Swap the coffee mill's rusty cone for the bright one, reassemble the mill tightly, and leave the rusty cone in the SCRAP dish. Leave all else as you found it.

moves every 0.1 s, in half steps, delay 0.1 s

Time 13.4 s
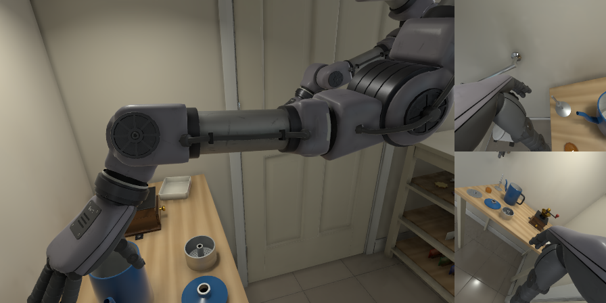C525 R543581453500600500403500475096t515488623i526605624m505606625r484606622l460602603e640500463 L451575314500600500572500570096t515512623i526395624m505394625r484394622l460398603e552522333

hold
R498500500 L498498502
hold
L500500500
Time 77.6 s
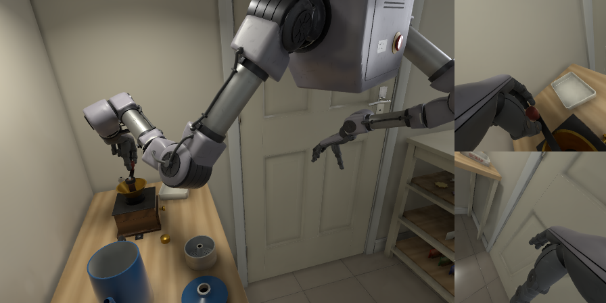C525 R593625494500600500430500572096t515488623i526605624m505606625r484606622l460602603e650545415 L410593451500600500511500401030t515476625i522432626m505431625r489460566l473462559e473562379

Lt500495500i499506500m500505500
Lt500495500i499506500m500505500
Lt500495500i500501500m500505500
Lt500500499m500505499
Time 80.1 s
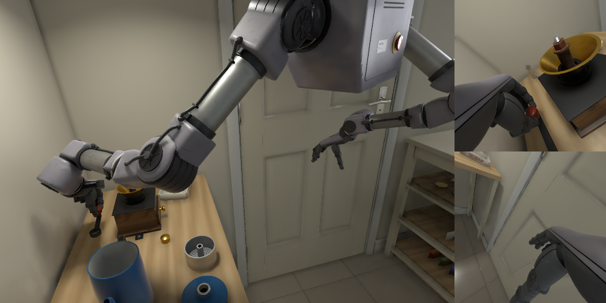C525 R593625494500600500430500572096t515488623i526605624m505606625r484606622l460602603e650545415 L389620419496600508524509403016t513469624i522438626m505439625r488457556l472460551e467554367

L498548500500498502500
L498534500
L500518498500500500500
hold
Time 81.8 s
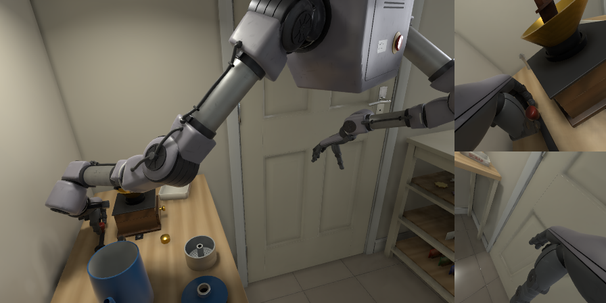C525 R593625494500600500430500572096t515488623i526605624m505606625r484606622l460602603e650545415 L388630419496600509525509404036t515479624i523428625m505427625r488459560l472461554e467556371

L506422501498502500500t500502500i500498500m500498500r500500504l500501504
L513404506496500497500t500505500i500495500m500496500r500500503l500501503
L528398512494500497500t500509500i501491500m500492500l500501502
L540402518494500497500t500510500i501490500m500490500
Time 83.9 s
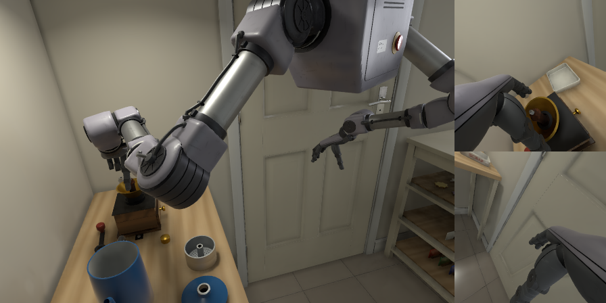C525 R593625494500600500430500572096t515488623i526605624m505606625r484606622l460602603e650545415 L417598431501600501524500403096t515511623i525400626m505395625r489460566l473462559e477552348

L498526500t500492501i500505499m500505500
L500512500t499498500i501495498m500505500
Lt500488502i500499501m500504500
Lt501468502i499511503m500514500r500500497l500500498
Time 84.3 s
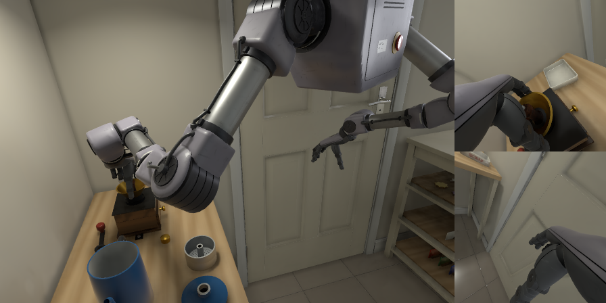C525 R593625494500600500430500572096t515488623i526605624m505606625r484606622l460602603e650545415 L416603431501600500524500403089t515506624i525400625m505403625r489460566l473462559e478554350

L500500500t502452496i498524503m500521498
Lt502453496i498525503m500521498r500500497l500500497
Lt502454494i498524501m500522497r500500497
Lt503456495i498523502m500521498l500500498
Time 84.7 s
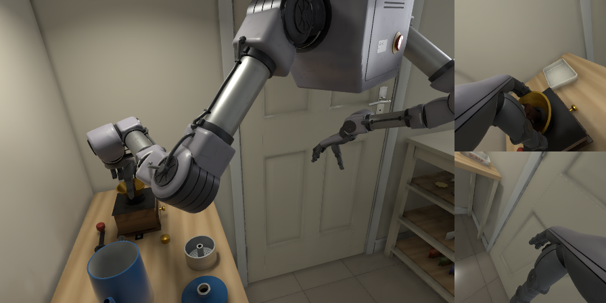C525 R593625494500600500430500572096t515488623i526605624m505606625r484606622l460602603e650545415 L417603430501600500524500403083t514501625i525401626m505406625r489460563l473462556e478554350

Lt503458496i498522502m500520498r500500497l500500498
Lt503461497i499519502m500518498r500499497l500500498
L498498502t503467499i499516502m500515499l500499498
L498490502t503470499i499515502m500514499r500499497l500499498
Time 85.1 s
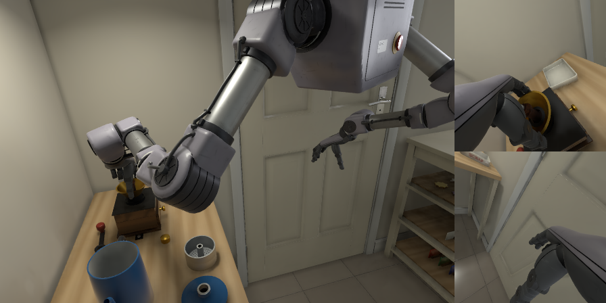C525 R593625494500600500430500572096t515488623i526605624m505606625r484606622l460602603e650545415 L417603430501600500524500403082t514500625i525402626m505406625r488459559l473462554e478554350

L498480502t503472500i499514502l500499498
L500472502t502473500m500513499r500499498
L500474500t502474500i499513502m500512499r500499499l500499499
L500484500t502475500
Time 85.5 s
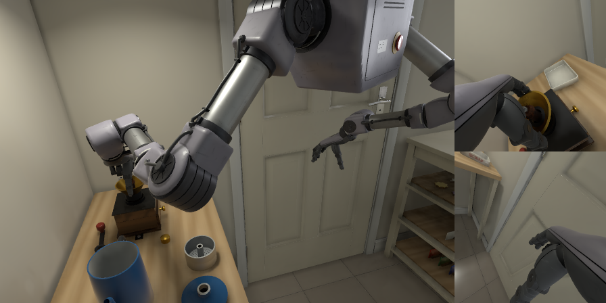C525 R593625494500600500430500572096t515488623i526605624m505606625r484606622l460602603e650545415 L416599431500600500524500403082t515501625i525401626m505406625r488458556l473461552e476552348

L500492500t502476500i499512502l500499499
Lt502477501m500511500
Lt501478501i499511502m500510500
L500498500t501480501i499510502
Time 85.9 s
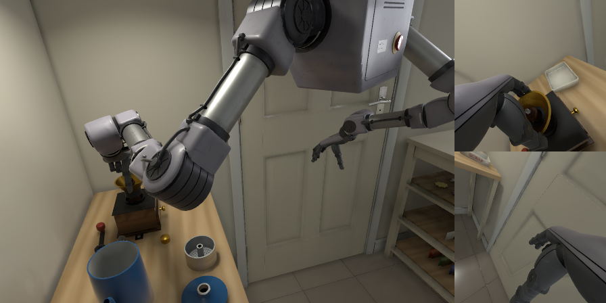C525 R593625494500600500430500572096t515488623i526605624m505606625r484606622l460602603e650545415 L417597431501600500524500403083t515501625i525401626m505406625r488457556l472460551e476551348

L500486498498500502500t501478501i499511502
L503470496t502475500i499513502m500512499
L501446496t502474500
L500430500
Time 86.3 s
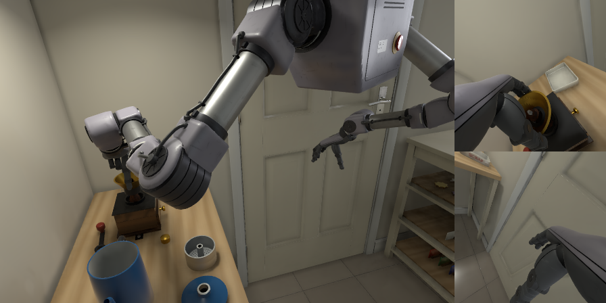C525 R593625494500600500430500572096t515488623i526605624m505606625r484606622l460602603e650545415 L417592430500600499524499403082t515501625i525401626m505406625r488457556l472460551e474546345

L500424502t501475500i499513502
L507432507500502500500t501476500i499512502
L534454519500506500500t501477501m500511500
L564482530500512500500
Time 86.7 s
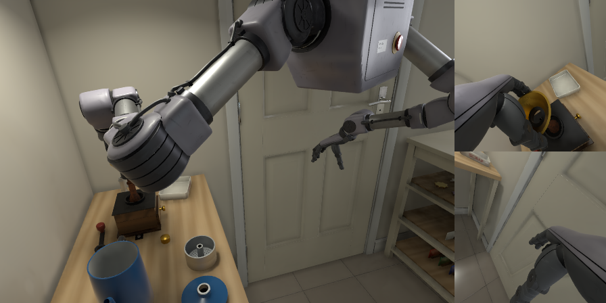C525 R593625494500600500430500572096t515488623i526605624m505606625r484606622l460602603e650545415 L419579432499600499522499402082t515501624i525401626m505406625r488457556l472460551e468536340

L589510530500518498500t502479501i499511502m500510500
L594528518500522498500t502477500i499512502m500511499
L594544504500524500500t502473500i499513502m500513499
L586554491500526500500i499514502
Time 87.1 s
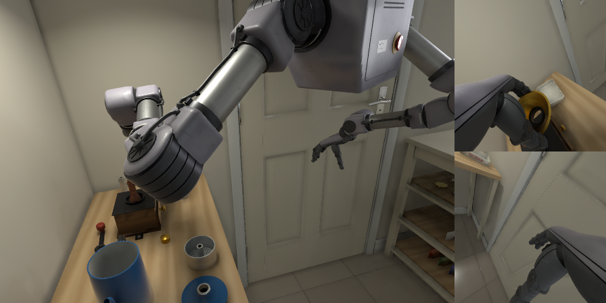C525 R593625494500600500430500572096t515488623i526605624m505606625r484606622l460602603e650545415 L438584436499600499508499400082t515501625i525401626m505406625r488457556l472460551e475544340

L576564477500526498500t502474500
L567572470500526498500t502476500i499513502m500512499
L558580464500526500500
L549586467500526500500t502477501i499511502m500511500
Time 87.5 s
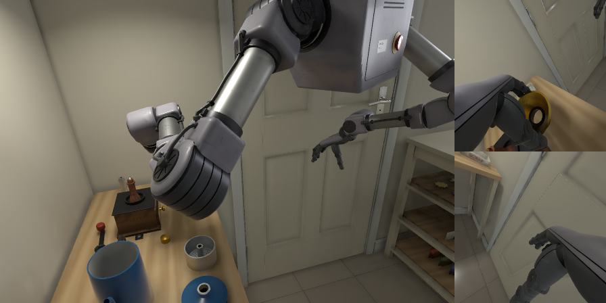C525 R593625494500600500430500572096t515488623i526605624m505606625r484606622l460602603e650545415 L453599430499600499489499401082t515501624i525401626m505406625r488457556l472460551e486548335

L537592469500524498500t501478501m500510500
L526594476500520498500t501479501i500510502m500509500
L513584482500514500500t501478501i499511502m500510499
L505568493500510500500t502475500i499513502m500512499
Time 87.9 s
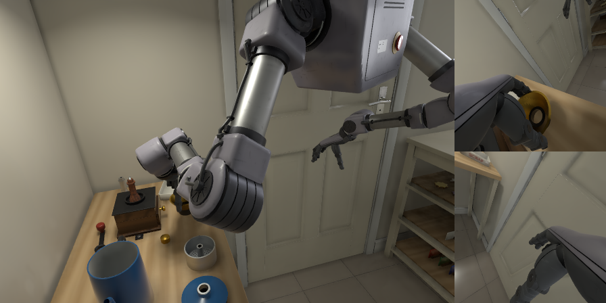C525 R593625494500600500430500572096t515488623i526605624m505606625r484606622l460602603e650545415 L459617425500600500475500403083t515501625i525401626m505406626r488457556l472460551e498557338

L500550498t502474500i499514502
L500534500i499514502
Lt501475500i499513502
L498504500t501476500i499512502
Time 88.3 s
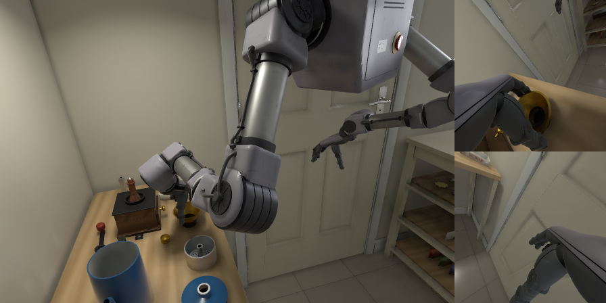C525 R593625494500600500430500572096t515488623i526605624m505606625r484606622l460602603e650545415 L459625425500600500473500404082t515500625i525401626m505406625r488457556l472460551e502562343

Lt501478501m500510500
Lt502480501i500511502
L500502498t501485501i500508502m500507500
Lt501495501i500503501m500503500
Lt501500500i500501500m500500499
Lt501500500i500500501m500499500
Lt500499500
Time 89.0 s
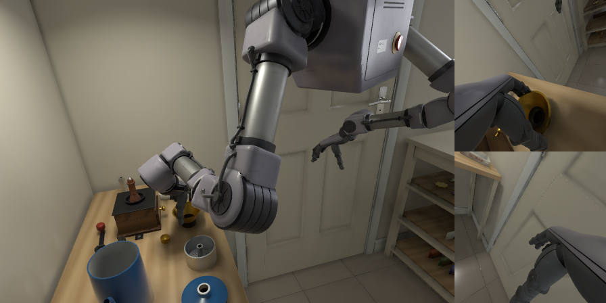C525 R593625494500600500430500572096t515488623i526605624m505606625r484606622l460602603e650545415 L459625425500600499473499404086t515503624i525400625m505405625r488457556l472460551e502562343

Lt500500501i500499500m500499500
Lt500502501i500499500m500497500
Lt500506499i500497499m500492500r500501503l500501502
L500496500t500509498i500496499m500490500r500502506l500501504
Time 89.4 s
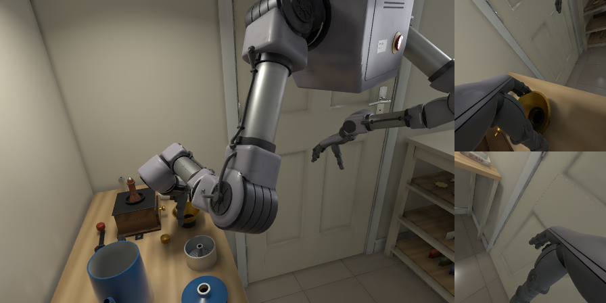C525 R593625494500600500430500572096t515488623i526605624m505606625r484606622l460602603e650545415 L459626424500600499473499404092t515506625i526396625m505402625r488458556l472460551e502562343

L500472500r500502506l500501504
L494440501t500496501i500502501m500502500r500501507l500502507
L473414504t500489502i499507501m500508500
L452404507t500486501i499510501m500511500
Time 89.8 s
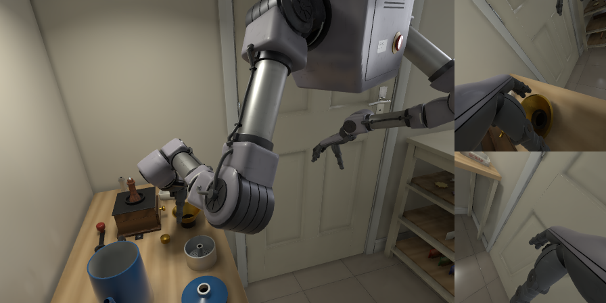C525 R593625494500600500430500572096t515488623i526605624m505606625r484606622l460602603e650545415 L458617425500600499473499404096t515510624i526396625m505397625r489460564l473462558e494555338

L432408510t500488500i499510500m500511500
L417416512t500490500m500511500
L407424514t500496500i499506499m500505500
L401434515t500497500i500503500m500505500
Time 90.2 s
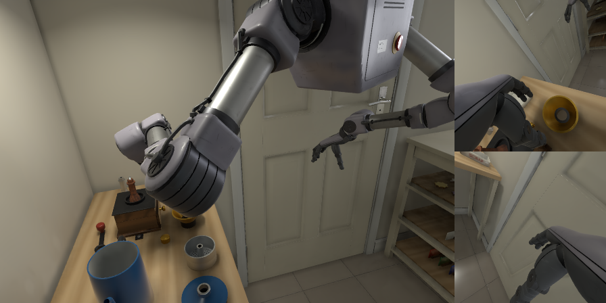C525 R593625494500600500430500572096t515488623i526605624m505606625r484606622l460602603e650545415 L443599427500600499473499404070t515494624i525408626m505411625r489460566l473463560e475541337

L394444516i500504500
L397458515t500496500i500501500m500502500
L413480513t501488500i500505500m500505499r500500498l500499498
L438502509t501500500i500501500m500501500r500500501l500499500
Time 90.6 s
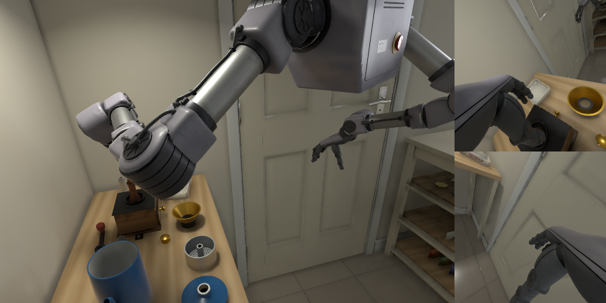C525 R593625494500600500430500572096t515488623i526605624m505606625r484606622l460602603e650545415 L422588430500600500473500404063t515491624i524412626m505414625r489460566l473463560e467545350

L469512505t500503500i500501500m500499500r500500501
Ll500500501
hold
L500500498
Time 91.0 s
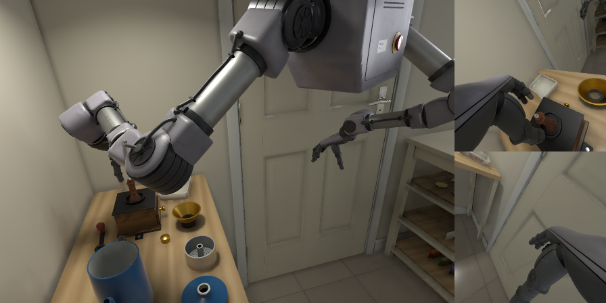C525 R593625494500600500430500572096t515488623i526605624m505606625r484606622l460602603e650545415 L416590431500600500473500404062t515491625i524414626m505414625r489460566l473462559e467548355

hold
hold
hold
L500518500t500497500i500503500m500503500
L500536500t500493500i499506500m500507500
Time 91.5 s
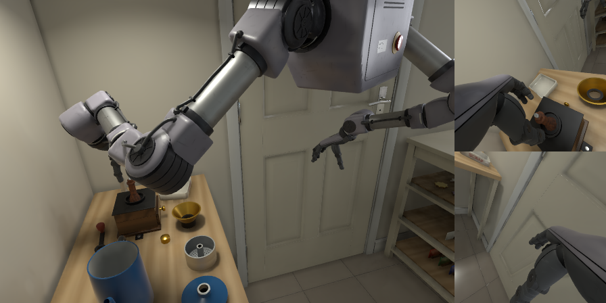C525 R593625494500600500430500572096t515488623i526605624m505606625r484606622l460602603e650545415 L416590430500600499473499404062t515492625i524414626m505414625r489460566l473462560e467548355

L502546500502500498500t500490500i499509500m500510500
L502544500t500496500i500505500m500505500
L500536500500500500500t500497500i500505500m500505500
L500528502t500497500i499506500m500505500
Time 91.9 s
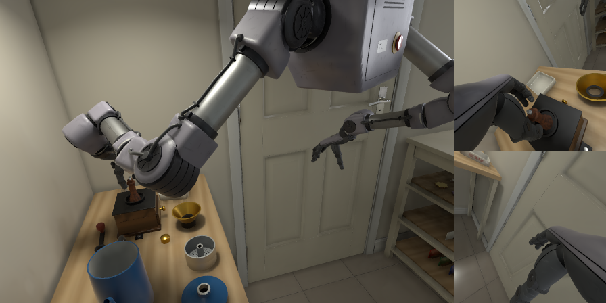C525 R593625494500600500430500572096t515488623i526605624m505606625r484606622l460602603e650545415 L416599430500600500473500404046t515484625i523422626m505423625r489460566l473462560e470553358

Lm500505500
L500504500t500496500i499506500m500505500
Lt500496500i499506500m500505500
Lt500495500i499506500m500505500
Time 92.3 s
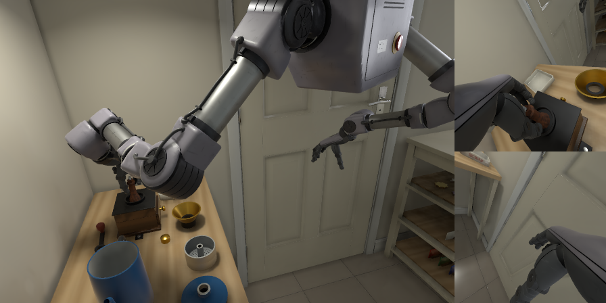C525 R593625494500600500430500572096t515488623i526605624m505606625r484606622l460602603e650545415 L416601431500600500473500404036t515480625i523430626m505429625r489460566l473462560e470554359

L500500500t500495500i499506500m500505500
Lt500495500i499506500m500505500
Lt500495500i499507500m500505500
Lt500495500i499507500m500505500
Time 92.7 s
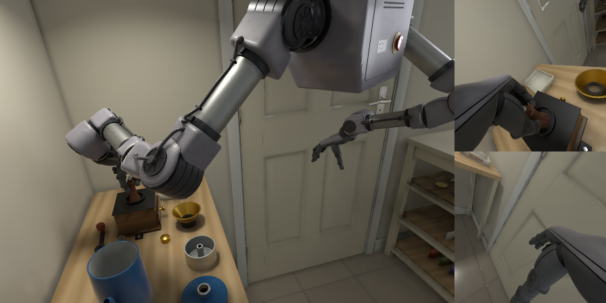C525 R593625494500600500430500572096t515488623i526605624m505606625r484606622l460602603e650545415 L416601431500600500473500404023t515474625i522437626m505436625r489460566l473462560e470554359

Lt500495500i499507500m500505500
Lt500495500i500502499m500505500
Lt500494500m500505500
Lt500493498i499508498m500503499
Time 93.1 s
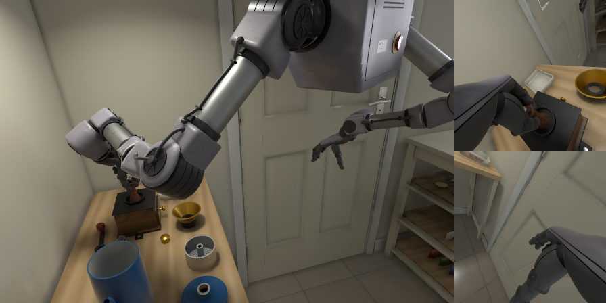C525 R593625494500600500430500572096t515488623i526605624m505606625r484606622l460602603e650545415 L416601431500600500473500404014t515470625i521441626m505441626r489460566l473462560e470554359

Lt501483494i499514496m500508496r500500497l500500498
Lt502478491i499517494m500511494
Li499515494r500500497l500500497
Lr500500497
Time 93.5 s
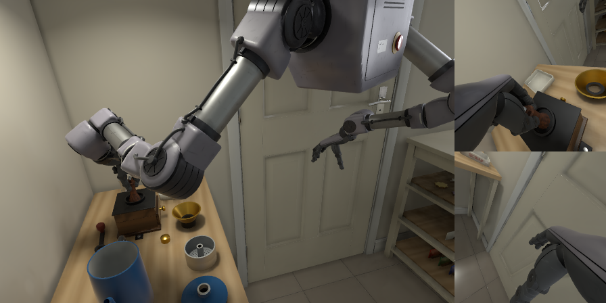C525 R593625494500600500430500572096t515488623i526605624m505606625r484606622l460602603e650545415 L416601431500600500473500404011t515468624i521443626m505442625r489460564l473462558e470554359

L498496500m500509495r500500497l500500498
L498478500r500500497l500500498
L498454500t503477492m500510495r500500497l500500498
L498428498t503474490i499516494m500511494l500499498
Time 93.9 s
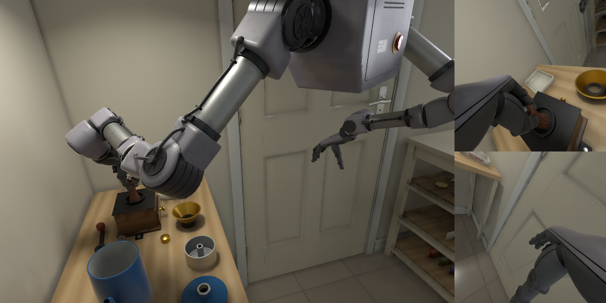C525 R593625494500600500430500572096t515488623i526605624m505606625r484606622l460602603e650545415 L416599431500600500473500404011t515468624i521443626m505442625r489460560l473462555e469552358

L498410498t503477491i499515494m500510495r500499497l500499498
L498406500t504474490i499516494m500511495l500499498
L503418509t504472488i499518492m500513493l500499498
L517450535t504470487i498519492r500499499l500499498
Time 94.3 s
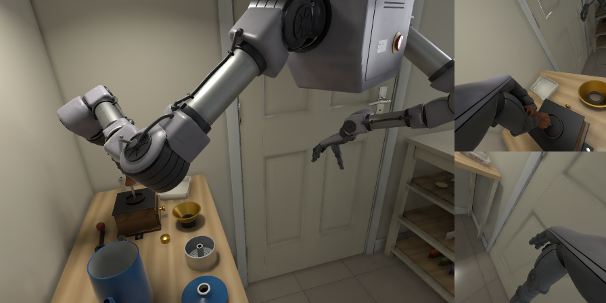C525 R593625494500600500430500572096t515488623i526605624m505606625r484606622l460602603e650545415 L416581431500600500473500404010t515468624i521443626m505442625r488459557l472461552e464542352

L533486566r500498499
L547518590
L550536597t505471487
L548550594
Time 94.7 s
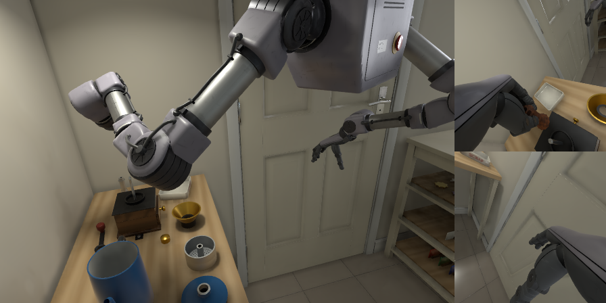C525 R593625494500600500430500572096t515488623i526605624m505606625r484606622l460602603e650545415 L423580445500600500473500404010t514467624i521443626m505442625r488457556l472460551e469557370

L548560594
L547568588
L544574584
L538582572
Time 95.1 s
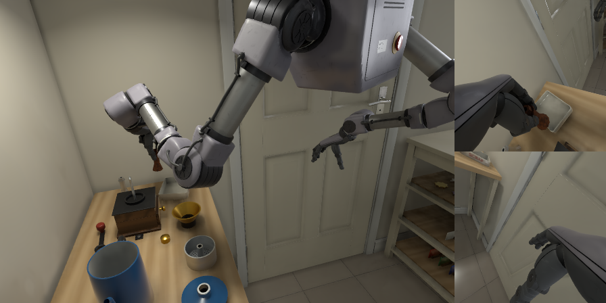C525 R593625494500600500430500572096t515488623i526605624m505606625r484606622l460602603e650545415 L433593463501600500473500404010t515467624i521443626m505442625r488457556l472460551e483570394

L533590564
L522584542
L513572524
L503542507
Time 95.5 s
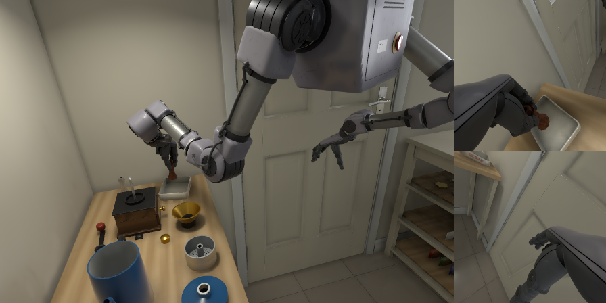C525 R593625494500600500430500572096t515488623i526605624m505606625r484606622l460602603e650545415 L439611475501600500473500404010t515467624i521443626m505442625r488457556l472460551e493573405

L500516502
hold
hold
hold
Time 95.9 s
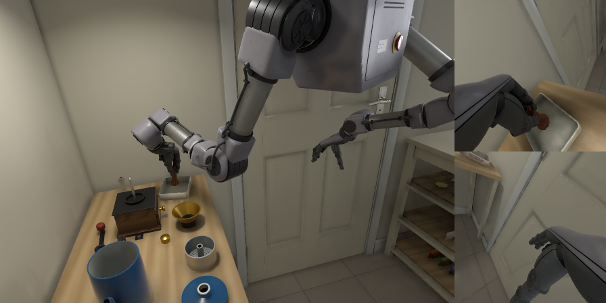C525 R593625494500600500430500572096t515488623i526605624m505606625r484606622l460602603e650545415 L439615476500600500473500404010t515467624i521443626m505442625r488457556l472460551e493573405

L495516503503500494500
L493534509505500491500
L493540509
L497534506502500498500
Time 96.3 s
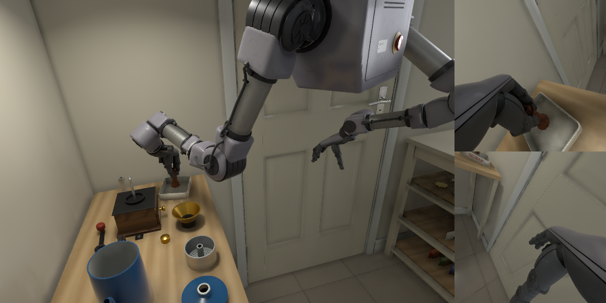C525 R593625494500600500430500572096t515488623i526605624m505606625r484606622l460602603e650545415 L439619477504600502473503404010t515467624i521443626m505442625r488457556l472460551e491572406

L502522500
Lt506471488
hold
L500500500
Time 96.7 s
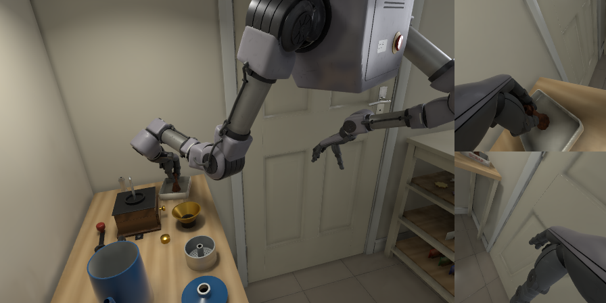C525 R593625494500600500430500572096t515488623i526605624m505606625r484606622l460602603e650545415 L438623477505600503473504404010t515467624i521443626m505442625r488457556l472460551e491572406

Lt503478492i499515494m500510495
Lt501492498i500505499m500503499
Lt499500500i500499500m500499500
Lt499500500
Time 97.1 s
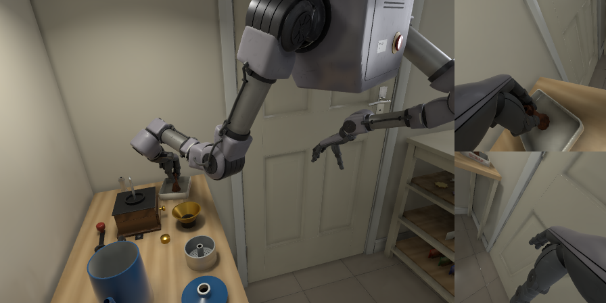C525 R593625494500600500430500572096t515488623i526605624m505606625r484606622l460602603e650545415 L438623477504600503473504404012t516469624i521442627m505441625r488457556l472460551e491572406

Lt500500499
Lt500500499i500499500m500500499
Lt501502500i500497500m500497500
Lt501506500i501492499m500493500r500501503l500501502
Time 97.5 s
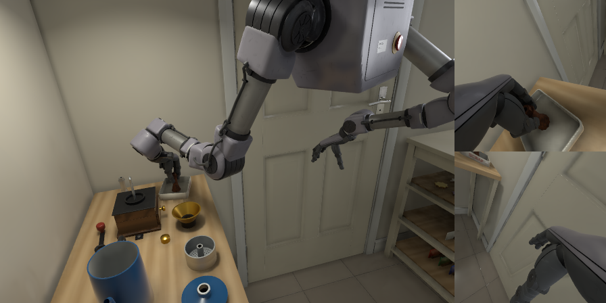C525 R593625494500600500430500572096t515488623i526605624m505606625r484606622l460602603e650545415 L438623477504600503473504404016t515471624i522440626m505439625r488457556l472460551e491572406

Lt500509500i501488499m500489500r500503506l501502505
Lt499510500i501488499m500489500r500503507l501502506
L500496500t499506501r500501506l500501505
L500476500t500501500i500497500m500497500r500500504l500500504
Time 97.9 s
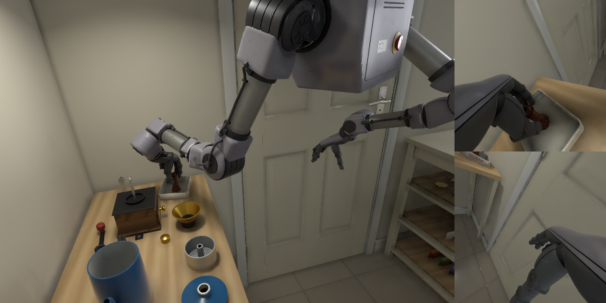C525 R593625494500600500430500572096t515488623i526605624m505606625r484606622l460602603e650545415 L438623477504600503473504404039t515481624i523427625m505427625r489460563l473462557e491572406

L498452500t500499500r500500503
L490438500500494500500
L480440499500488500500
L454450499498476500500
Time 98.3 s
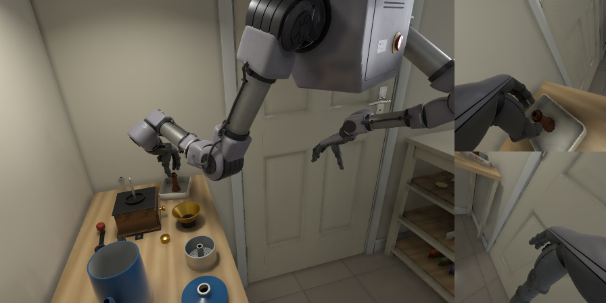C525 R593625494500600500430500572096t515488623i526605624m505606625r484606622l460602603e650545415 L437612477504600503477504403039t515480624i523426625m505426625r489460566l473462559e490572405

L427460499498466500500
L411470501498456502500
L413482499498452502500
L413490499498448502500
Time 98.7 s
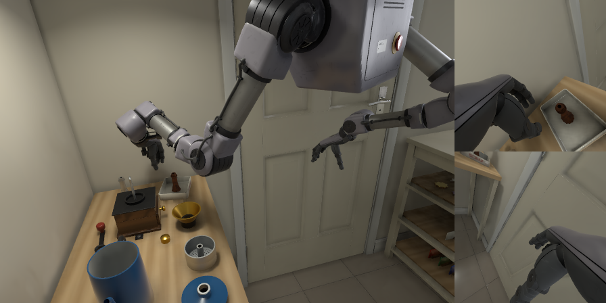C525 R593625494500600500430500572096t515488623i526605624m505606625r484606622l460602603e650545415 L420605477503600502505502400039t515480624i523426625m505426625r489460566l473462559e483568406

L413496499498448502500
L411500499495448503500
L411506499497450504500
L411514499497452504500
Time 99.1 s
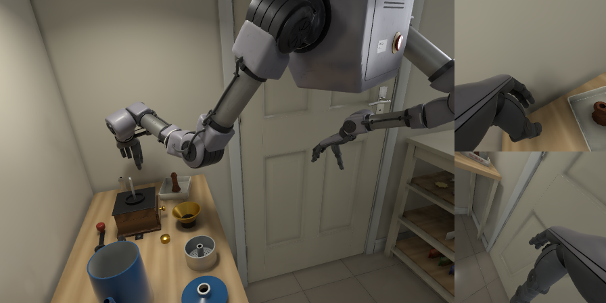C525 R593625494500600500430500572096t515488623i526605624m505606625r484606622l460602603e650545415 L402605477502600501540500408039t515480624i523426625m505426625r489460566l473462559e477563411

L413522499497456504500
L431530500497466504500
L455534501499478504500
L480526499499488504500
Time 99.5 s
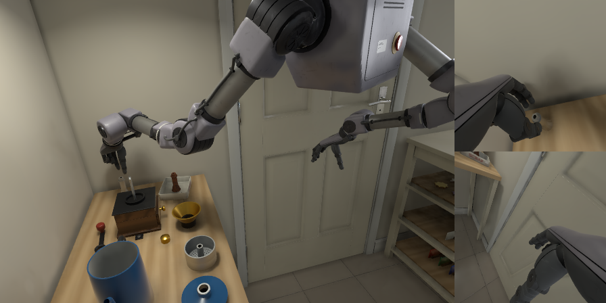C525 R593625494500600500430500572096t515488623i526605624m505606625r484606622l460602603e650545415 L388610476501600501561500421039t515480624i523426625m505426625r489460566l473462559e471557417

hold
hold
hold
hold
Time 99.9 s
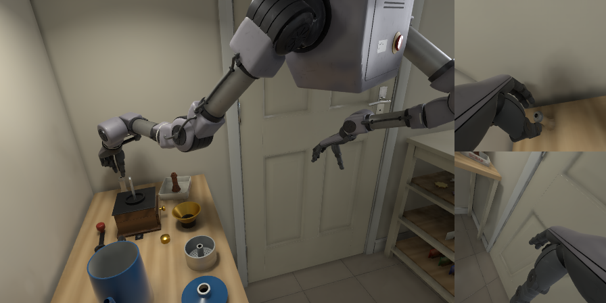C525 R593625494500600500430500572096t515488623i526605624m505606625r484606622l460602603e650545415 L387612476500600500563500422039t515480624i523426625m505426625r489460566l473462559e472557418

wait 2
L497518504
L493536505
L493546503
L496546501500500500500t500499500i500502500m500501500
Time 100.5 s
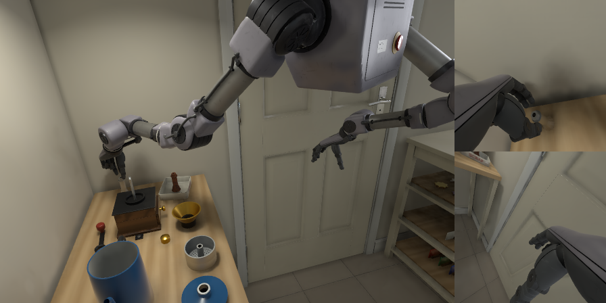C525 R593625494500600500430500572096t515488623i526605624m505606625r484606622l460602603e650545415 L386616477500600500563500422039t515480624i523426625m505426625r489460566l473462559e470554420

L500540500t500495500i500505500m500504500
L500526500
L500514500t500496500i500505500m500504500
Lt500496500i500505500m500504500
